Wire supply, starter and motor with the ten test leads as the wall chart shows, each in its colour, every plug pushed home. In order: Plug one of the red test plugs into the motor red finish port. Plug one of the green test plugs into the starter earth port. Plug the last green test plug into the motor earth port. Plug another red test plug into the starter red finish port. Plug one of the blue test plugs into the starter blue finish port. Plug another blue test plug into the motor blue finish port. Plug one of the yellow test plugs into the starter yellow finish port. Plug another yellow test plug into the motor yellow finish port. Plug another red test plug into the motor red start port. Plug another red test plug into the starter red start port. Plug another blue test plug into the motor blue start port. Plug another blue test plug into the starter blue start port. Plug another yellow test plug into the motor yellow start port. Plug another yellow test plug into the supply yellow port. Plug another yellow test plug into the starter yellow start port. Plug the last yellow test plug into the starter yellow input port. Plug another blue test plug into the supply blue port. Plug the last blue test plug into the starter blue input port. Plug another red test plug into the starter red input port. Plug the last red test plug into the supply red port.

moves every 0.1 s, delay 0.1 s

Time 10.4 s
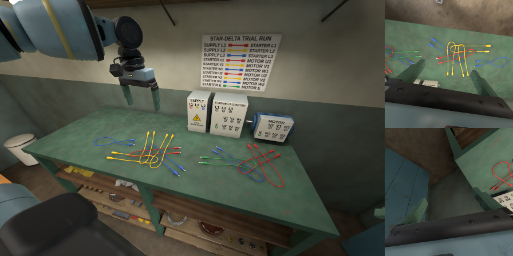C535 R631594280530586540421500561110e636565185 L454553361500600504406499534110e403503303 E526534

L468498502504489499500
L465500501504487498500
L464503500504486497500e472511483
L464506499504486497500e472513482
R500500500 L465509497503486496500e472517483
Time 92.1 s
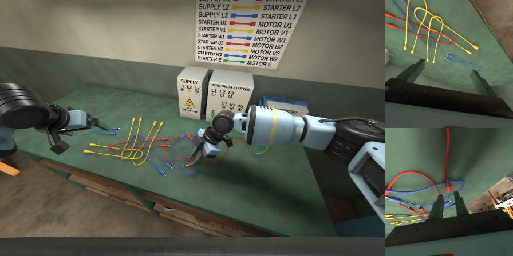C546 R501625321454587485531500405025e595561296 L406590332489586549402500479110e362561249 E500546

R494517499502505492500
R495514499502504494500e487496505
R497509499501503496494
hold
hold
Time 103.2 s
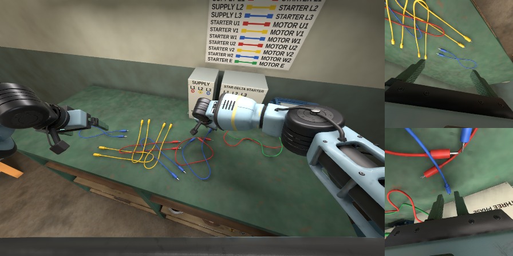C546 R525629372526587543415500552026e569560302 L406590331489586549402500479110e362561249 E500546

R501510501500500500493
R500504500
R500502499500500500481
hold
hold
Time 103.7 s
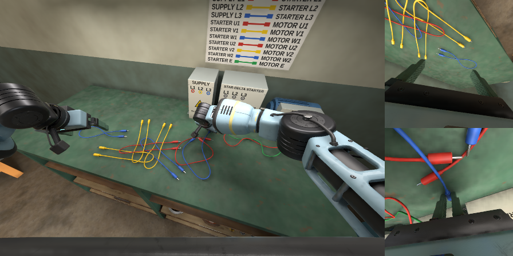C546 R525632372526587543415500552011e568561301 L406590332489586549402500479110e362561249 E500546

hold
R499500499
R498495495
R497487490
R495476483500499500500
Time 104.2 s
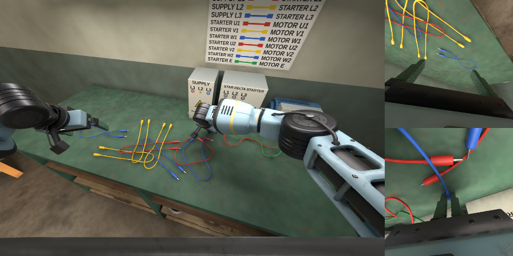C546 R524630370526587543414500552010e570560301 L406590331489587549402500479110e362561249 E500546

R493468477500499499500
R493462476501497499500e514475501
R492458478502495499500e512472501
R492453481503491498500e513471499
R492449484504488497500e513470498
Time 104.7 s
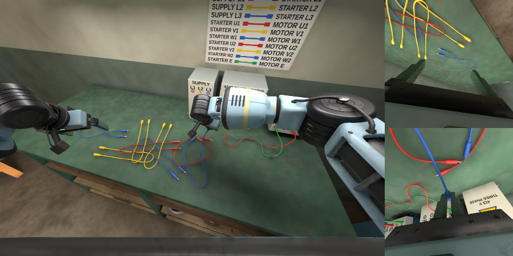C546 R521612359524585547411499546010e577550302 L406590331489587549402500479110e362561249 E500546

R492445490506485497500e514468496
R492444494507482498500e516469494
R492442498509480498500e517470492
R492442498509479498500e519471490
R492442499509479499500e521472488
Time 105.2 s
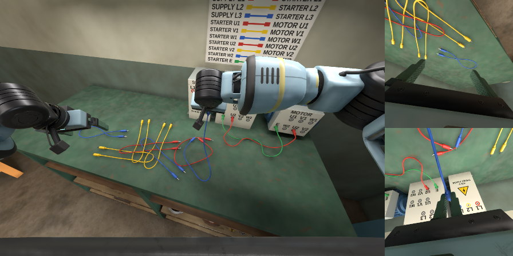C546 R517582355510577563401500516010e585534299 L406590332489586549402500479110e362561249 E500546

R492441499509479500500e522476487
R493442498510481501500e521479486
R494442498510483502500e520481486
R494441497510485502500e515482487
R495441496511488502500e514483487
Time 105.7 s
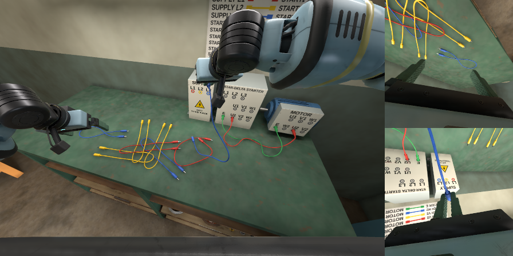C546 R513550354485564575402500480010e596521292 L406591332489586549402500479110e362561249 E500546

R496443496511491503500e509483488
R496442496511493504500e507484489
R497444495510494504500e506486490
R497443495511495504500e504485490
R497446495511496504500e503487491
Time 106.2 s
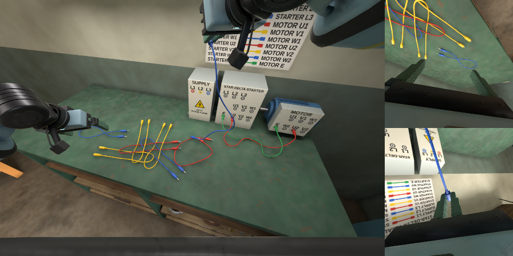C546 R510519351469547583406500465010e601512286 L406590332489586549402500479110e362561249 E500546

R497447495510496504500e501488492
R497445495510495504500e501488492
R497446495510495505500e500489493
R497447495510495505500e499490494
R497448495510496505500e497489494
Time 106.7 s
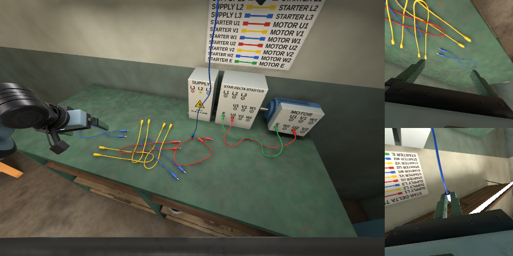C546 R509487348458526587410500456010e601504281 L406590331489586549402500479110e362561249 E500546

R497450495509496505500e495489495
R498455496508496504500e496491496
R498463496507497503500e496493497
R499471497506497503500e497495498
R499481499504498502500
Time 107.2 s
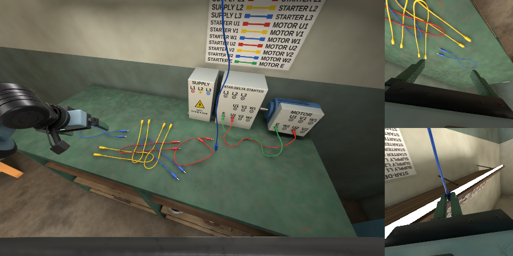C546 R507466345451512586413500451010e599500279 L406590332489586549402500479110e362561249 E500546

R500488499502499502500
hold
R500498500
hold
hold
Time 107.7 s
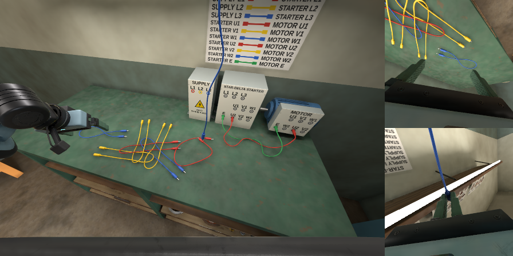C546 R507462345450509586414500450010e598499279 L406590332489586549402500479110e362561249 E500546

hold
hold
hold
hold
hold
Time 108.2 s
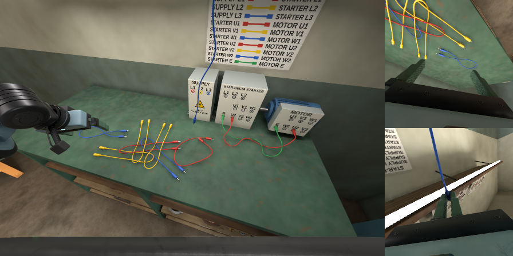C546 R507462345450509586414500450010e598499279 L406590332489586549402500479110e362561249 E500546

hold
hold
hold
hold
hold
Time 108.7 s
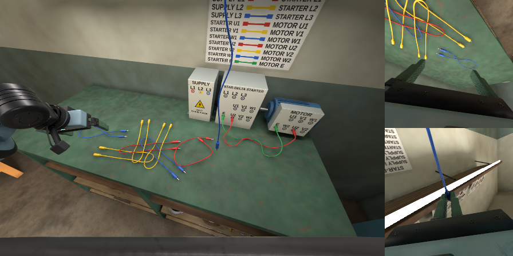C546 R507462345450509586414500450010e598499279 L406590332489586549402500479110e362561249 E500546

hold
hold
hold
hold
hold
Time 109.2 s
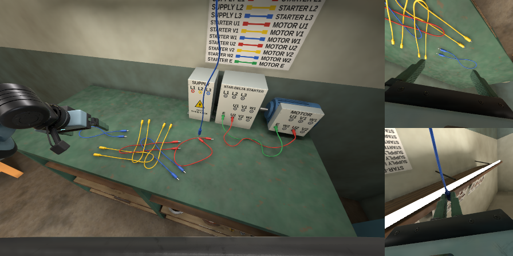C546 R507462345450509586414500450010e598499279 L406590332489586549402500479110e362561249 E500546

hold
hold
hold
hold
hold
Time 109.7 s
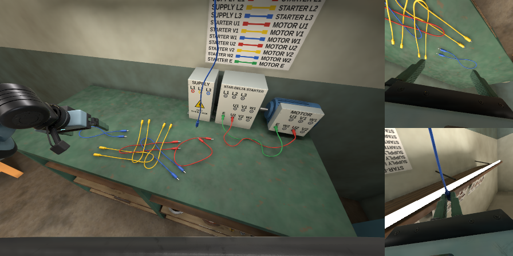C546 R507462345450509586414500450010e598499279 L406590332489586549402500479110e362561249 E500546

hold
hold
hold
hold
hold
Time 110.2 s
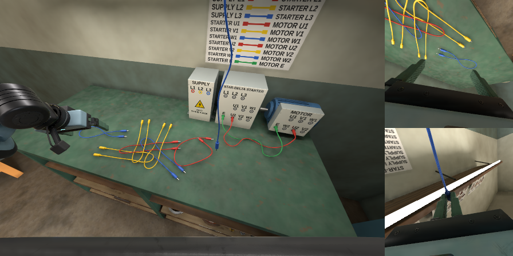C546 R507462345450509586414500450010e598499279 L406590332489586549402500479110e362561249 E500546

hold
hold
R501500497
R502501494500498500500
R505501490501497500500
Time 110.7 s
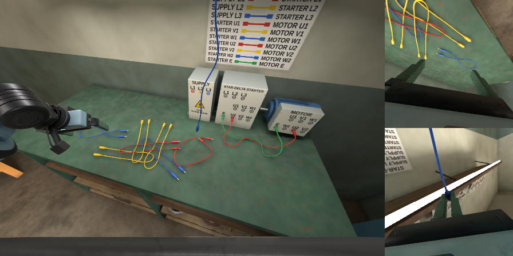C546 R507462344450509586414500449010e599499279 L406590332489587549402500479110e362561249 E500546

R507503486500496500500
R509503482500494500500
R509503480500493500500
R509504479500494500500
R509504478500494499500e518506490
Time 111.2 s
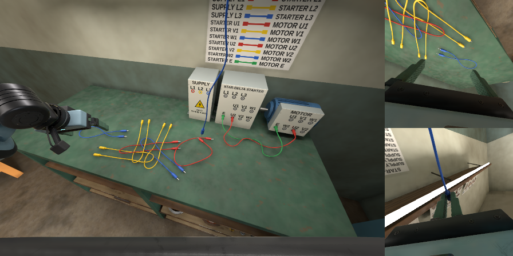C546 R512463335441508580419500441010e606502276 L406590332489586549402500479110e362561249 E500546

R510504478500493499500e519506489
R511504477500493500500
R511505476500492500500
R511508476499492500500
R511514477499493499500
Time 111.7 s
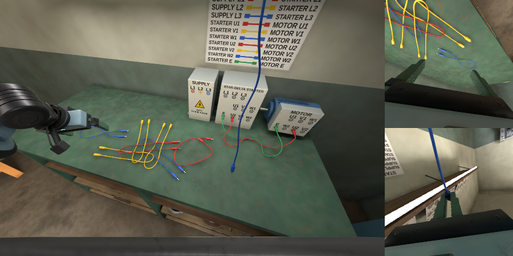C546 R518466321430509571429500430010e618508270 L406590332489587549402500479110e362561249 E500546

R509524479499494499500
R506534486498496498500
R503542495497498497500e516518492
R502547501497500496500e514517493
R504549506496502496500e512518495
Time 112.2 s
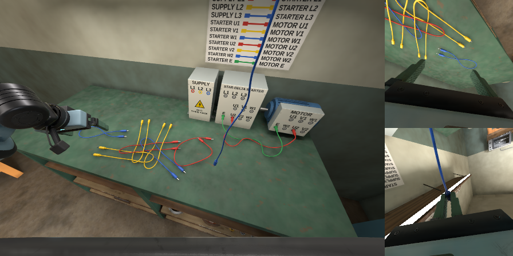C546 R522485315427514567433500426010e628518266 L406590331489587549402500479110e362561249 E500546

R511547512495505495500e510516495
R518544520493509494500e509513495
R524537526493512493500e506508496
R528534530492514493500e505506497
R530532532491515494500
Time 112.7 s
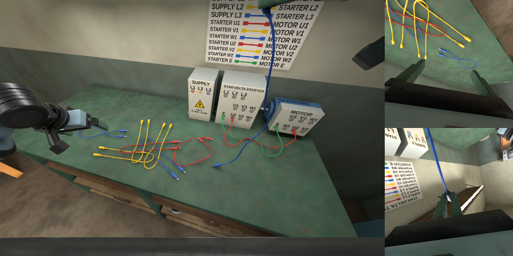C546 R530506325439528574423500436010e631523264 L406590331489586549402500479110e362561249 E500546

R530531532491515494500
R530533531491515494500
R529534530491515495500
R528538527490515496500
R526543524489515496500e498504505
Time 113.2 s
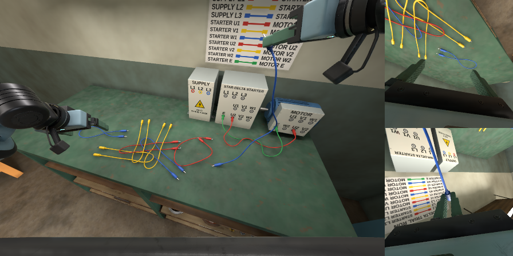C546 R546524342465546581408500460010e631527265 L406590331489586549402500479110e362561249 E500546

R522547519489515496500
R519551514489514496500
R515556509488514497500
R513558505489513498500e496512509
R511559502489512499500e495512509
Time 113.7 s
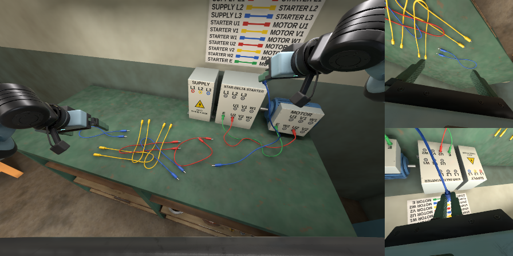C546 R557551351489564576401500486010e629532270 L406590332489587549402500479110e362561249 E500546

R510560501489512499500e495516510
R510558501489512500500e493516511
R510558501489512500500e494518510
R510557500490512501500e494518509
R510555501490511501500e493517509
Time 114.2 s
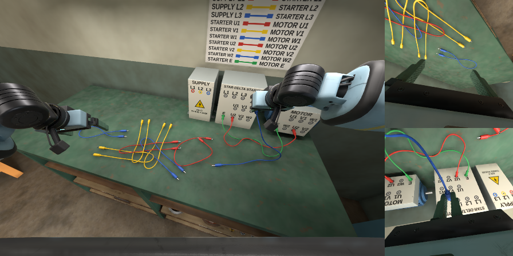C546 R563587351507580560401500511010e626542276 L406590331489587549402500479110e362561249 E500546

R509551505491510501500e491517510
R509548509493509501500e490518510
R509541516495506501500e490516509
R509534521497504501500e490514509
R508526524e489511509
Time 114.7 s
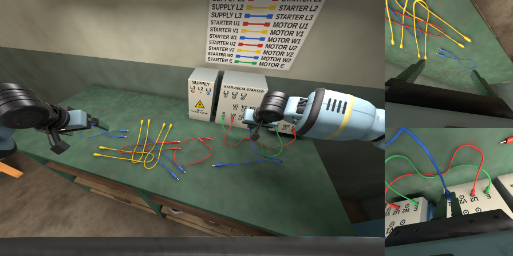C546 R568609357513586549403500524010e621549280 L406590332489586549402500479110e362561249 E500546

R507519523
R505511517500500500500
R503508510
R502503505
hold
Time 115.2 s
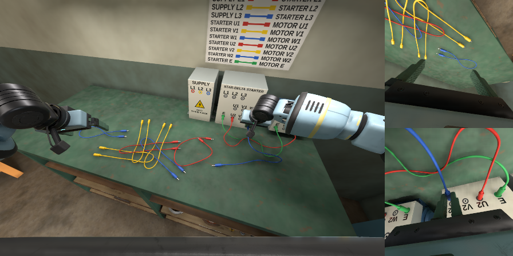C546 R571618366513587548403500525010e617554284 L406590332489587549402500479110e362561249 E500546

hold
hold
hold
hold
hold
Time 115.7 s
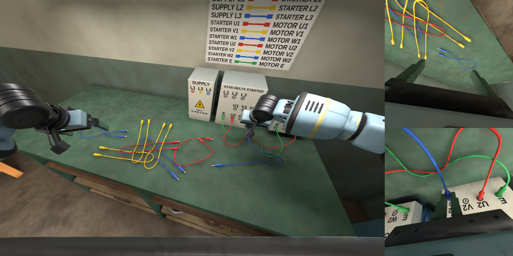C546 R571618366513587548403500525010e617554284 L406590332489586549402500479110e362561249 E500546

hold
hold
hold
hold
hold
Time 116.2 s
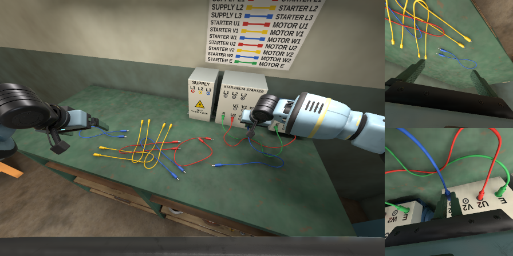C546 R571618366513587548403500525010e617554284 L406590332489586549402500479110e362561249 E500546

hold
hold
R500500505
R501501509
R501501509
R502500508
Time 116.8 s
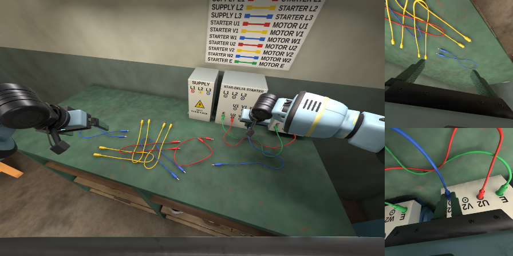C546 R571618369513587548403501525010e615554285 L406590332489587549402500479110e362561249 E500546

R502500508
R502500508
R502500509
R503499510
R503499511501500501500
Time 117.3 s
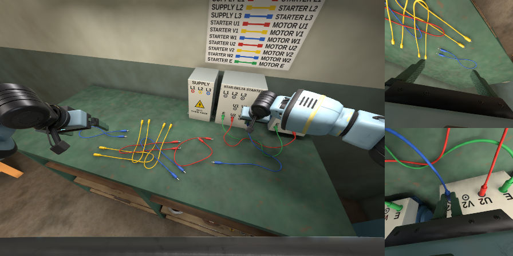C546 R572618373513587548403501526010e613555287 L406590332489586549402500479110e362561249 E500546

R502499512
R502499510
hold
R500499502
R499499499
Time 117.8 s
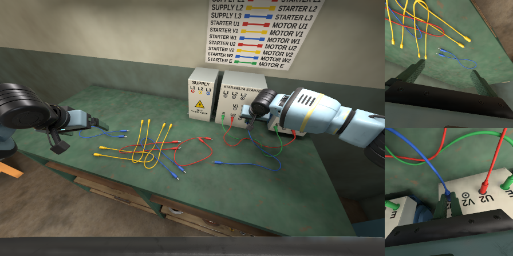C546 R573618375513587547403500526010e612555288 L406590332489586549402500479110e362561249 E500546

R499499498
hold
hold
R499499502
R500499505
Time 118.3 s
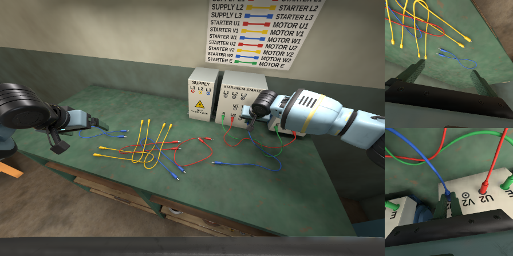C546 R573618375513587548403500526010e613555287 L406590332489586549402500479110e362561249 E500546

R501499506
R501499505501500500514
R500499503
R499500499501500500511e502496500
R496496494
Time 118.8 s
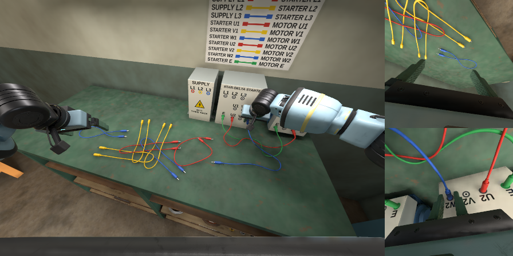C546 R573617375513587548403500526026e612554287 L406590331489586549402500479110e362561249 E500546

R496490487
R495480479
R492475472500498500500
R488475467500493500500
R484479464499487500500
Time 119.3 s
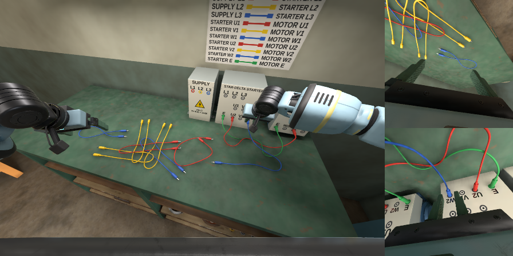C546 R569607363510586549402499522026e619550282 L406590331489586549402500479110e362561249 E500546

R482486467499479500500e518491483
R480494471500472500500e517493483
R479500475500469500500
R479503476500468500500
R479503478500468501500
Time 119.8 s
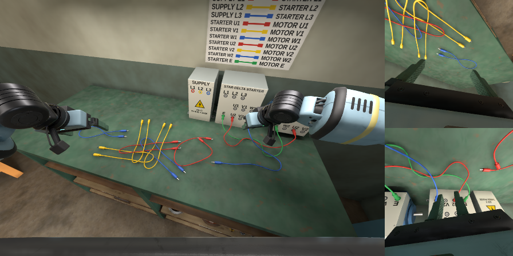C546 R559604348489586549403500478026e627547275 L406590331489587549402500479110e362561249 E500546

R480504478500468501500
R480503478500468500500e506499493
R480503477500468500500e503498496
R480503477500467500500e501501498
R480504477500467501500e499503501
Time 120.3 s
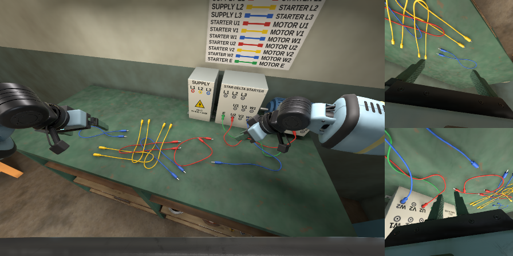C546 R549606336464587534432501426026e631548270 L406590332489586549402500479110e362561249 E500546

R480504477500468501500
R481506478500469500500
R483510480500472500500
R486515483500476500500
R492515489500485500500
